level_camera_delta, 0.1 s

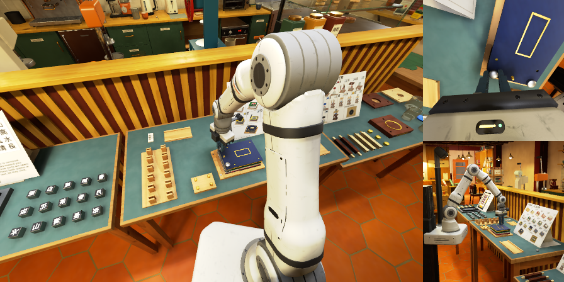R 44 602 486, 0 100 0, 60 0 -80, 20. Base. Head 9 49. Camera 667, 0 75 66, 100 0 0

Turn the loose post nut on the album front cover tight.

R500500500500525500480 E500500
